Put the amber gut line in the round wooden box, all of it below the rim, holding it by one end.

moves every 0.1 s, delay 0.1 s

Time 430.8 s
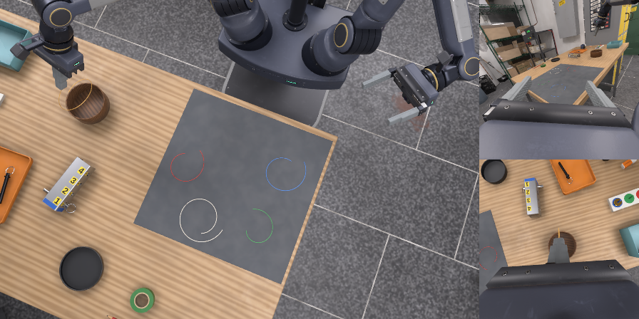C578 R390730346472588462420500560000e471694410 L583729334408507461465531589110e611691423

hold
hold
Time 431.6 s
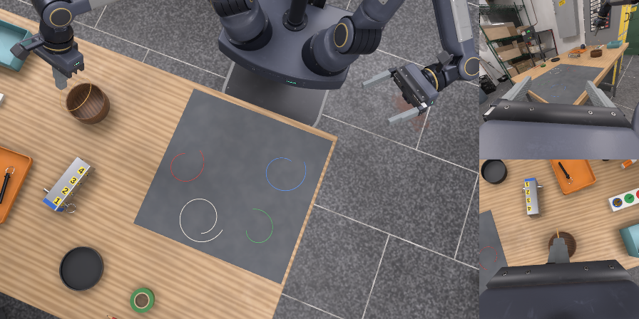C578 R390730346472588462420500560000e471694410 L583729334408507461465531589110e611691423

hold
hold
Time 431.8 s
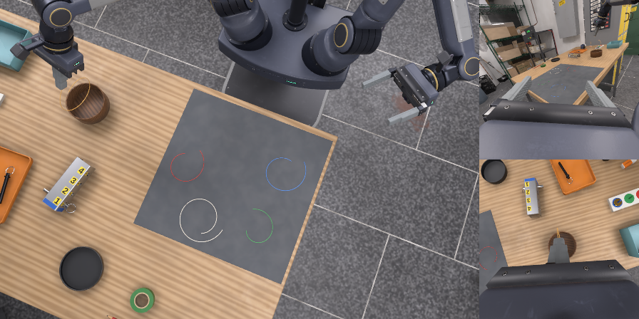C578 R390730346472588462420500560000e471694410 L583729334408507461465531589110e611691423

R500503501
R500508502
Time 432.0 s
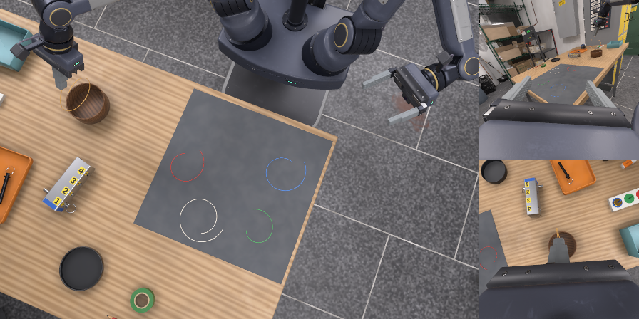C578 R390730346472588462420500560000e471694410 L583729334408507461465531589110e611691423

R499516503
R498523504
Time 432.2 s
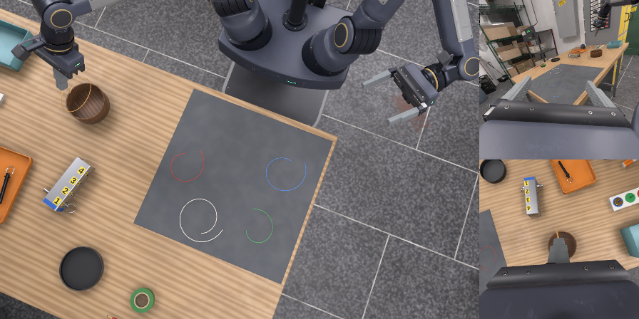C578 R390732346472588462420500560000e471694410 L583729334408507461465531589110e611691423

R496528505501501499500
R495531506502500499500
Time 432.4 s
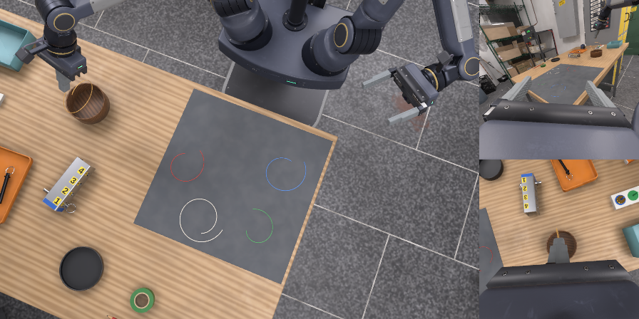C578 R389737346472588462420500560000e471694411 L583729334408507461465531589110e611691423

R494531508503499498500
R493530508504499497500
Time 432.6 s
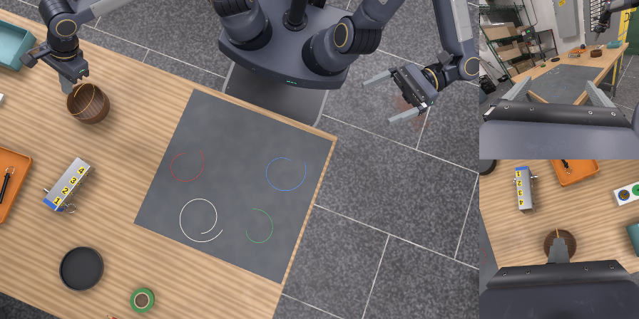C578 R388743347472589463420500560000e471694410 L583729334408507461465531589110e611691423

R494527507505498496500
R495527506506496496500
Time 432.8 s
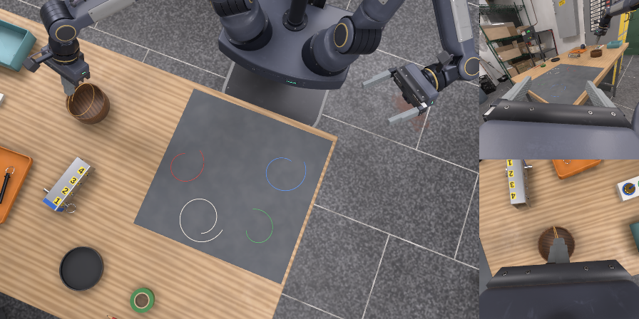C578 R387750349475590465419500559000e469695408 L583729334408507461465531589110e611691423

R497524504506493496500
R499523502505491497500
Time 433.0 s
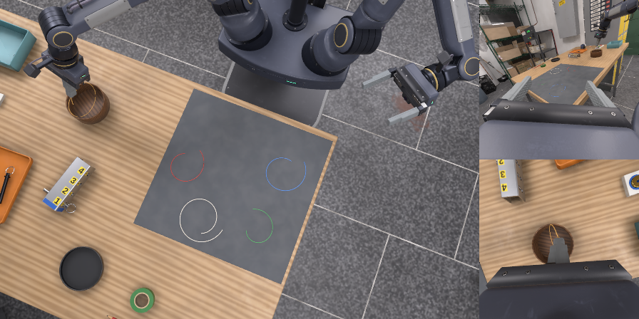C578 R385756350478593469418500557000e467697406 L583729334408507461465531589110e611691423

R500521501505488497500
R501519501504486498500
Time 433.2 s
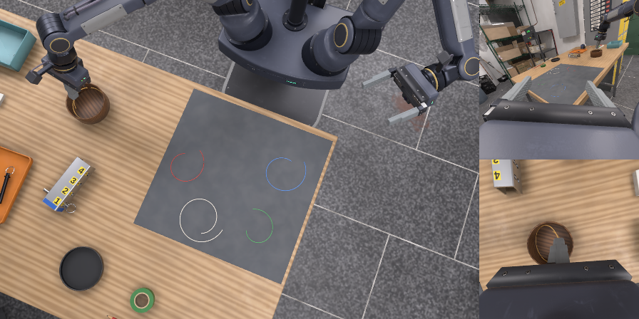C578 R385762350484595472413500550000e463700403 L583729334408507461465531589110e611691423

R502517500503483499500
R503515499503482499500
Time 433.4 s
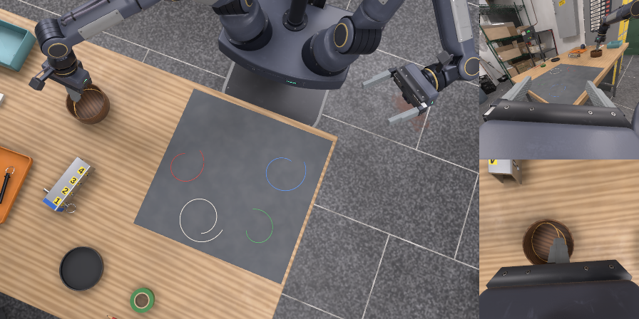C578 R385766350488596473408500540000e461701402 L583729334408507461465531589110e611691423

R502513498503484499500
R502511499503486499500
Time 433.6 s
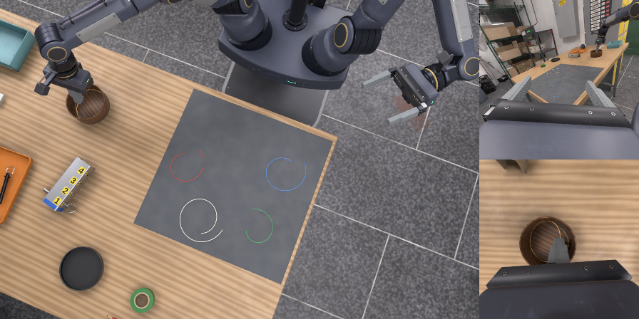C578 R385769350491596474404499530000e459702401 L583729334408507461465531589110e611691423

R501508500502490499500
R501504501501494499512
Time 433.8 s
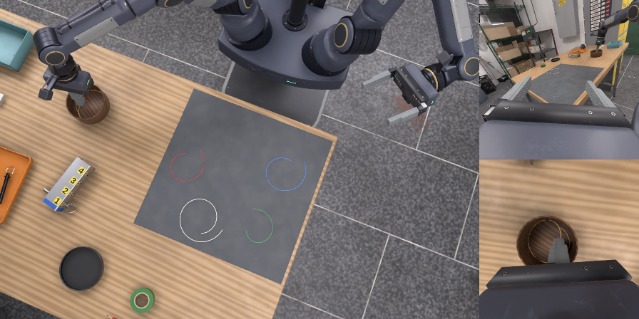C578 R386772350495597475402500519000e457704400 L583729334408507461465531589110e611691423

R501501501500497500500
hold
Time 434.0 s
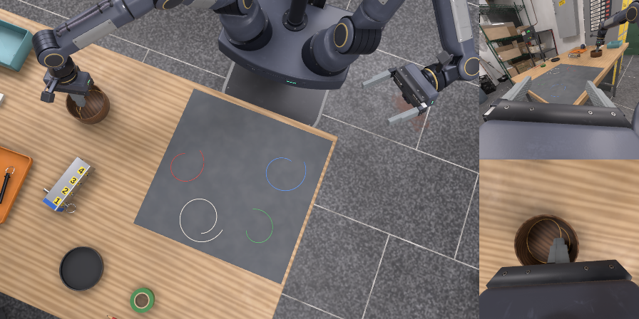C578 R386773350497597476401500514000e456705400 L583729334408507461465531589110e611691423

hold
hold
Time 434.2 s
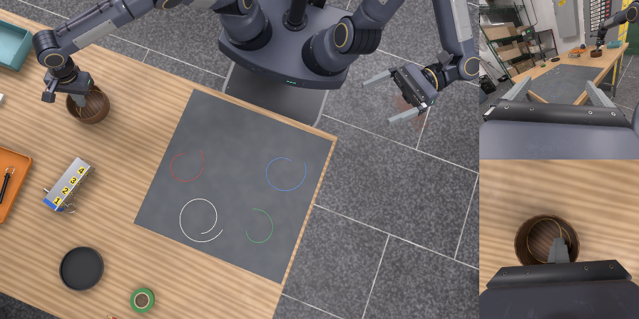C578 R386773350497597476401500513006e456705400 L583729334408507461465531589110e611691423

hold
R501499501501500500500
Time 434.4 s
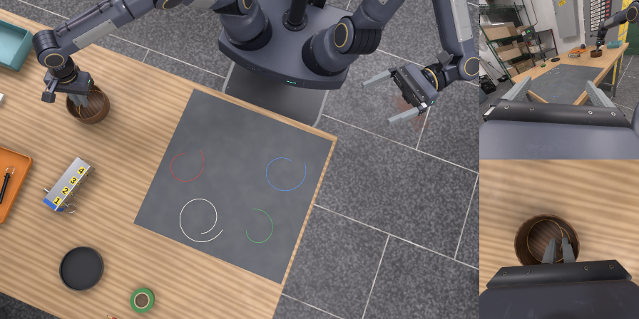C578 R386773350497597476401500513012e456705400 L583729334408507461465531589110e611691423

R501500501505497500500
R501500500510493500500
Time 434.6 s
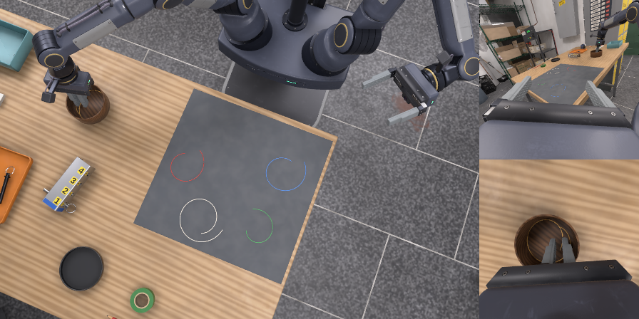C578 R386773350497597477401500513012e456706399 L583729334408507461465531589110e611691423

R502500500513491499500
R502500500515490499500
